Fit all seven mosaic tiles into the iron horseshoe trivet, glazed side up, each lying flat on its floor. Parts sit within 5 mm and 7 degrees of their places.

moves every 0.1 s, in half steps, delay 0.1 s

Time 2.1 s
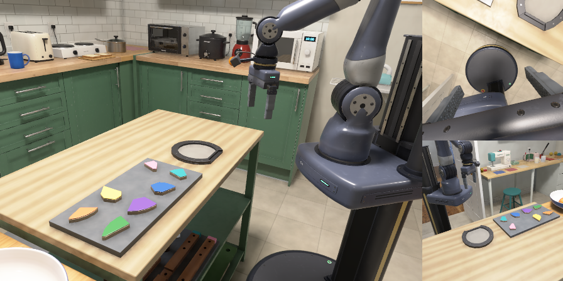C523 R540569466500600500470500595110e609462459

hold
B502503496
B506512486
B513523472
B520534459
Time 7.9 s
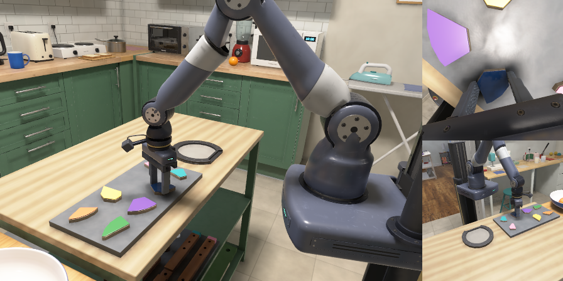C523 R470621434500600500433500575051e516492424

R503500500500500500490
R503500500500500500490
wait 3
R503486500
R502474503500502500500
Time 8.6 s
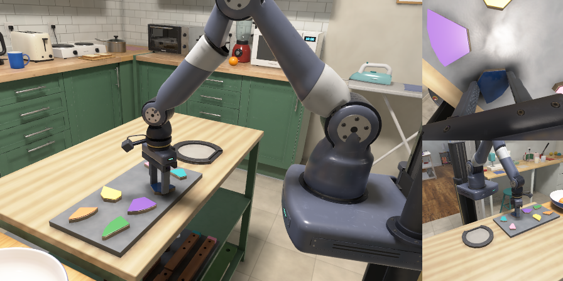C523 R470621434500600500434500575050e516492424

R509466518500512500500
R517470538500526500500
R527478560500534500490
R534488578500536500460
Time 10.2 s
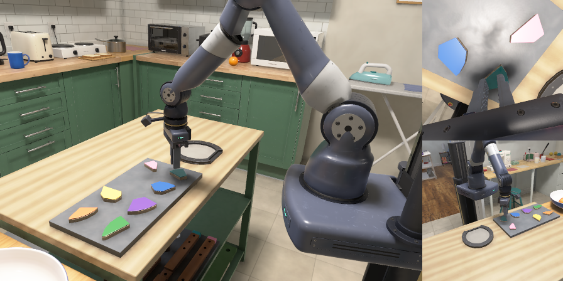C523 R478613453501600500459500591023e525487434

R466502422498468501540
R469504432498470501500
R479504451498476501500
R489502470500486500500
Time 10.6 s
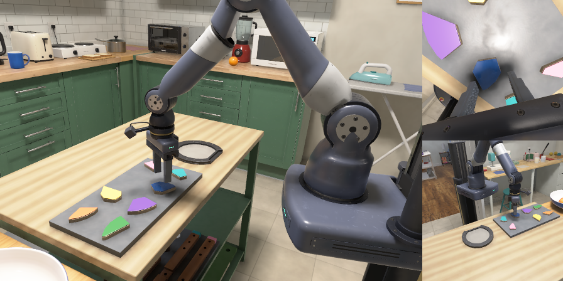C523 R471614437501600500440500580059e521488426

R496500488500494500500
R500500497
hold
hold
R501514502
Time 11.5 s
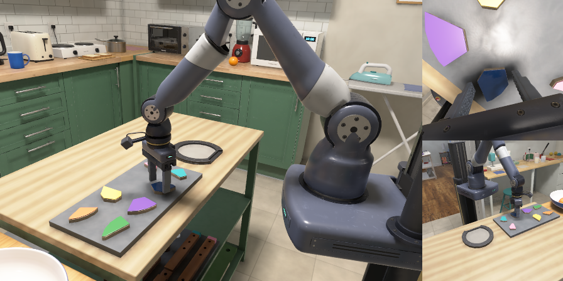C523 R469620435501600500436500577067e517492424

R502504499500500500460
R503500500500500500460
R503500500500500500490
R503500500500500500490
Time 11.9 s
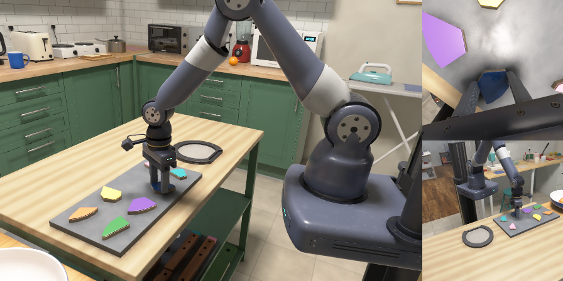C523 R469621435500600500436500577050e516493424

R503500500500498500490
hold
hold
hold
R503486500
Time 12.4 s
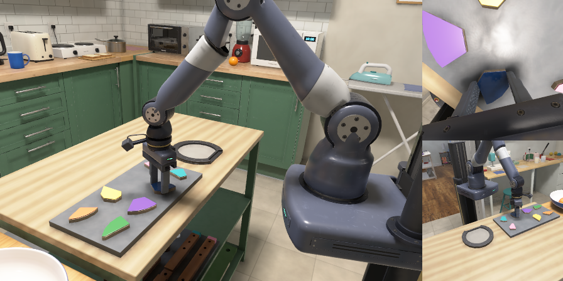C523 R469621435500600500436500577050e516493424

R502472503500504500500
R508466517500514500500
R517470538500524500500
R527478560500532500500
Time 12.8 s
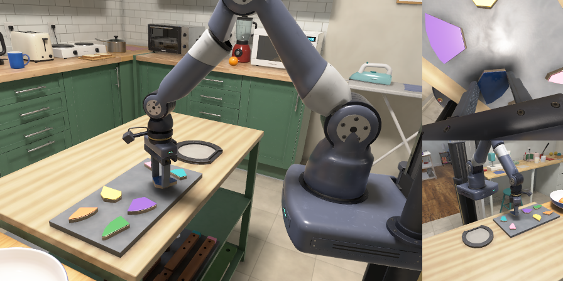C523 R471616437500600500441500581050e519490425

R535486577500536500500
R540492589500538500500
R542494592500540500500
R542498592502538499500
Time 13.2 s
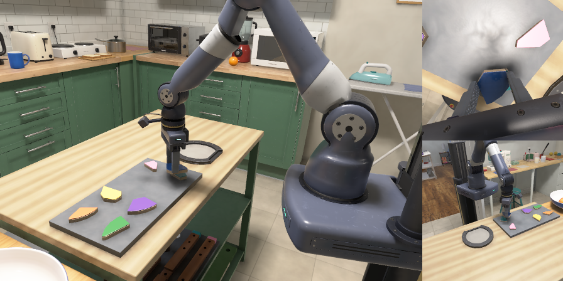C523 R478613454500600499466501594050e524487433

R542498592502538499500
R542500592500538500500
R542500592500538500500
R542502592502538499500
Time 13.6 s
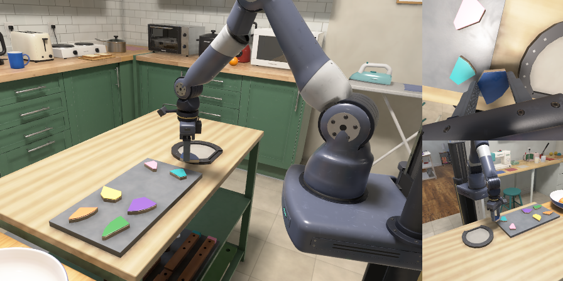C523 R487614475500600499494501600050e529488444

R541506590502538499500
R539512584502536499500
R534516575500536500500
R526518556500538500500
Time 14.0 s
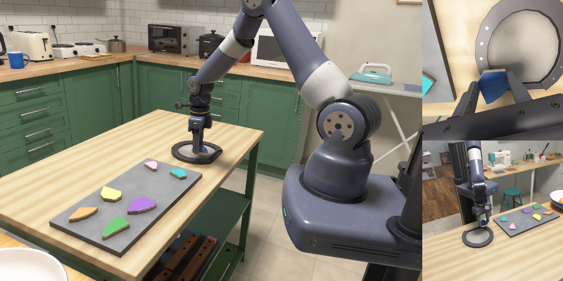C523 R495616494500600499522500597050e534491455

R519516536502542499500
R509510518502554499500
R502502503501568502500
R500498500501582502500
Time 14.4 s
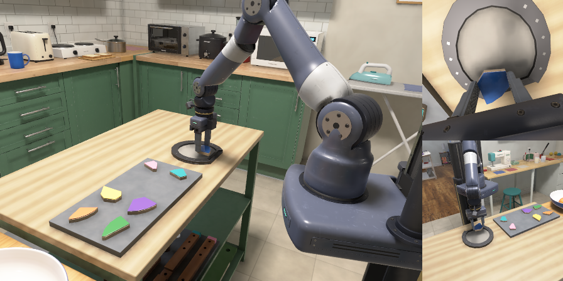C523 R498619501500600500557500582050e535495461

R502498499500592500500
R502498499500600500500
R502498499500598500500
R500498497500596500500
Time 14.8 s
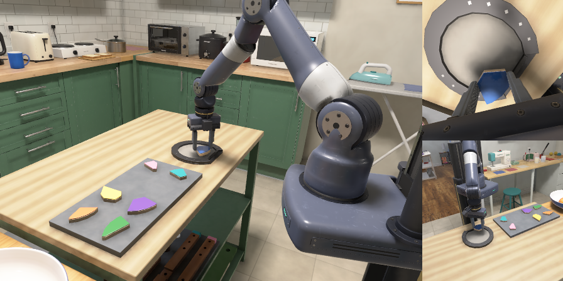C523 R498619501500600500597500526050e535495461

R500498497500588500500
R502498499500570500500
R500498500500552500500
R500500500500528500500
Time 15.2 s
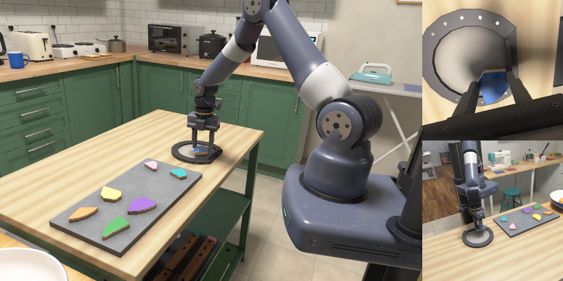C523 R498619501500600500595500468050e535495461

hold
R502498499
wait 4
R500498497
hold
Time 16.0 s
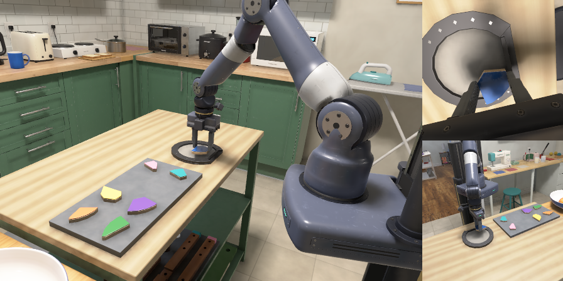C523 R498619501500600500592500461050e535495461

R502498499500502500500
hold
hold
R503504498
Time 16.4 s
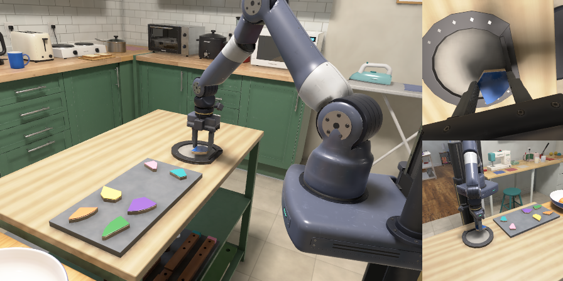C523 R498619500501600500592499460050e535495461

R505510496
R503516498
R502518499
R502516499
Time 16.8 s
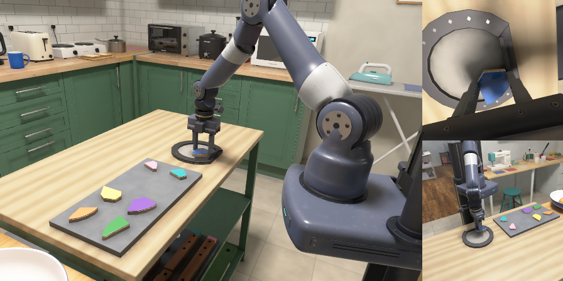C523 R499622500501600500592499460050e534496461

R502512496
R503506495
R503502498498500501510
R502500499498500501506
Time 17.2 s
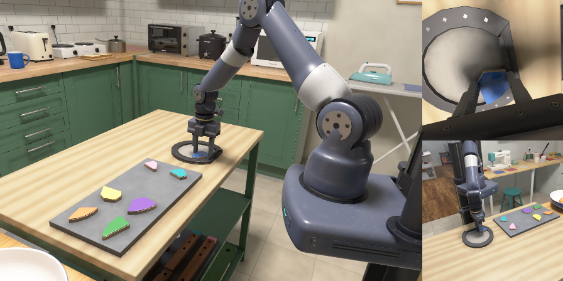C523 R499624499500600500592500460050e533497462

R502500499
hold
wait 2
R502486499
R499472496
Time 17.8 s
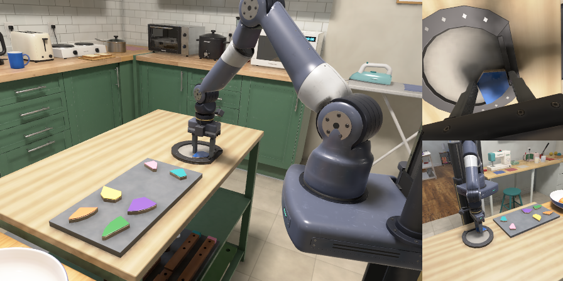C523 R499624499500600499592500460056e533498462

R489456483501504502500
R477448465500508500500
R460456443500512500500
R450474427500514500500
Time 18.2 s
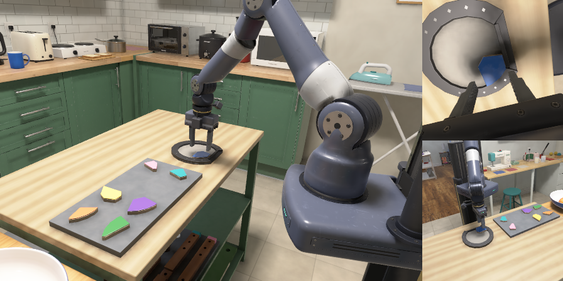C523 R495615494500600499590500456056e535492457

R442486418500514500500
R438490416500512500500
R437496415500512500500
R439498413500514500500
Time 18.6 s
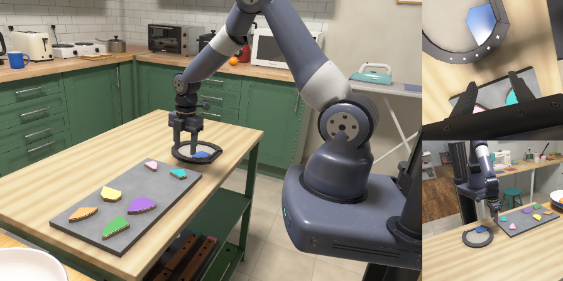C523 R482612476500600500585500447056e530489447

R437500412498514501500
R439498413498514501500
R439498413498514501500
R437498415498512501500
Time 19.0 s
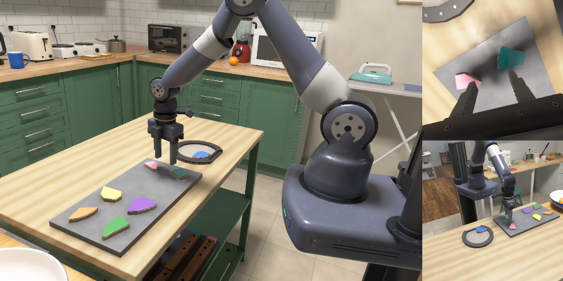C523 R469612457500600500579500438056e522490436

R437500412500512500500
R439500413500514500500
R439498413498514501500
R438498416498512501500
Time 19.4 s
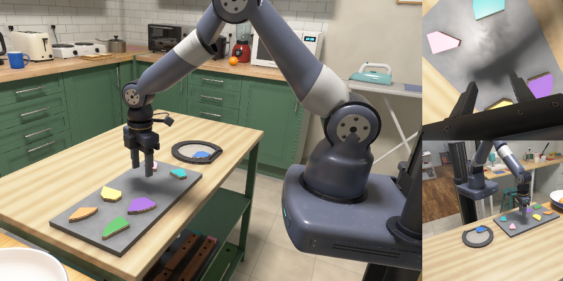C523 R455612438500600500572500431056e515494426

R439498413498512501500
R439500413498514501500
R439502413500514500500
R438504416500514500500
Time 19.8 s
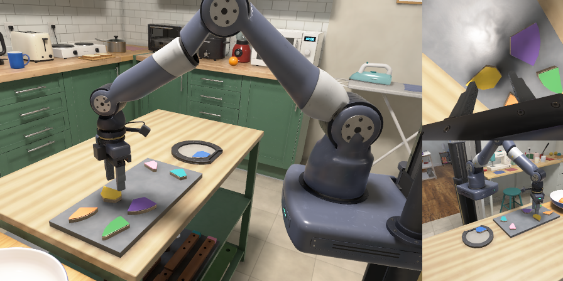C523 R441612419500600500565500424056e509500416

R443506422500512503500
R451508432500512503500
R463508447498510501500
R475508466498508501500
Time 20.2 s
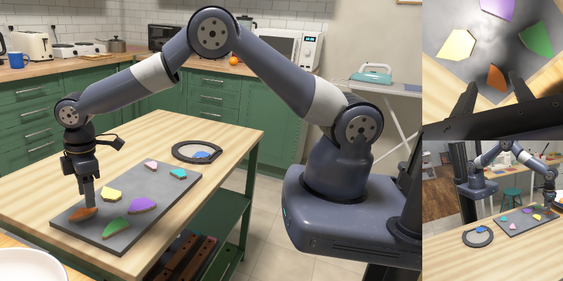C523 R429614403500600500557500418056e502510406

R489504483
R499500496500502500500
hold
hold
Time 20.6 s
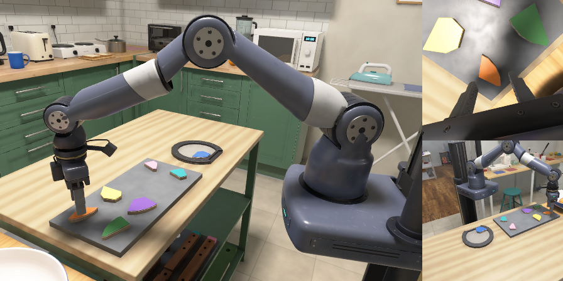C523 R427615399500600500554500416056e501514404

R501498502
hold
R499504506500494500500
R497516512500484500500
R497522512500482500500
R499520506
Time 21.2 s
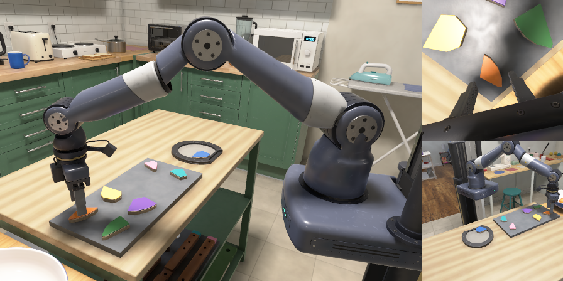C523 R426616400500600500559500419056e500516404

R501516502
R501512502
R501508502498500501460
R503504500498500501460
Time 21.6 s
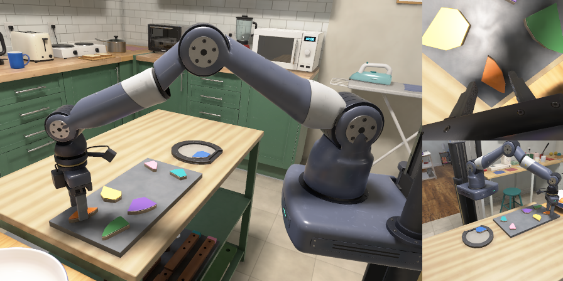C523 R426621401500600500562500422056e499519405

R504500502500500500460
R501498502500500500460
R501498502500500500490
R501498502500500500490
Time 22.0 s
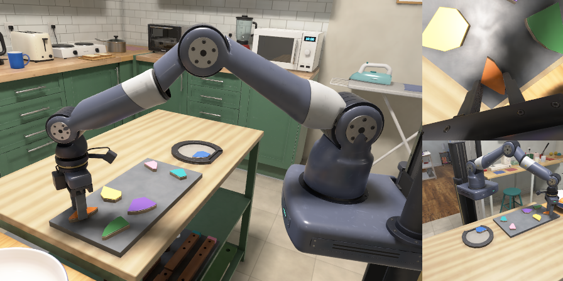C523 R426621401500600500562500422037e498519405

R503498500501500502490
hold
R503498500500500500500
hold
